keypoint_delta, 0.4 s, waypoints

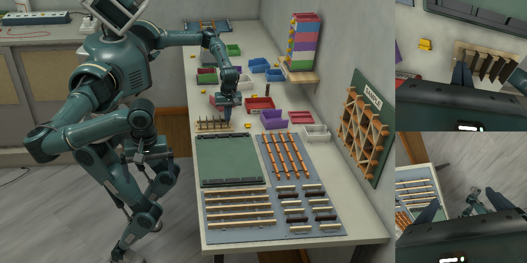R -144 714 775, 1 100 0, -98 1 -18, 110. L 121 917 1367, 0 100 0, -100 0 -7, 2. Base. Camera 960, -1 59 81, 100 1 0

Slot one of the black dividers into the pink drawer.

R500500500 L476443637504499494495499493 B500500500
